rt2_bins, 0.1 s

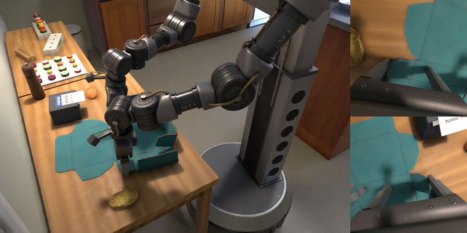R 562 -103 54, 27 -3 -96, -7 -100 1, 97. L 578 107 16, 12 -6 -99, -7 -100 6, 97. Base. Camera 625 727 707, -27 -71 -65, -93 37 -2

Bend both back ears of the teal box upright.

0 127 133 129 131 117 128 93 128 128 128 128 128 128 32 128 128 128
